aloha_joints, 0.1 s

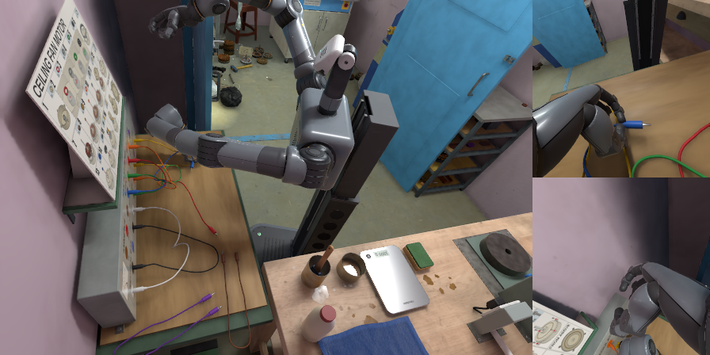R joints 132 74 -99 89 -83 61 -62, 629 -93 505, 49 66 -57, 67 -71 -24, 18, tips 17 23 107, 26 70 109, 6 44 75, -13 40 66. L joints 89 18 -103 48 -49 89 79, 503 -18 38, 0 37 -93, 83 52 21, 0, tips 16 -35 108, 24 -51 109, 6 -44 66, -13 -41 58. Torso joints 645. Base. Camera 258 825 951, -5 -67 -74, -98 -9 16
[1.549, 0.316, -1.802, 0.842, -0.847, 1.555, 1.374, 0.00, 0.016, -0.035, 0.108, 0.024, -0.051, 0.109, 0.006, -0.044, 0.066, -0.013, -0.041, 0.058, 2.298, 1.288, -1.720, 1.560, -1.455, 1.072, -1.089, 0.19, 0.017, 0.023, 0.107, 0.026, 0.070, 0.109, 0.006, 0.044, 0.075, -0.013, 0.040, 0.066, 0.645, 0.000, 0.000, 0.000]

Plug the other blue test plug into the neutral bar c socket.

[1.594, 0.456, -1.761, 1.072, -0.903, 1.465, 1.323, 0.01, 0.018, -0.040, 0.105, 0.024, -0.046, 0.106, 0.006, -0.044, 0.065, -0.013, -0.042, 0.058, 2.300, 1.287, -1.720, 1.562, -1.456, 1.073, -1.087, 0.19, 0.018, 0.023, 0.108, 0.026, 0.070, 0.109, 0.006, 0.044, 0.075, -0.013, 0.040, 0.067, 0.645, 0.000, 0.000, 0.000]
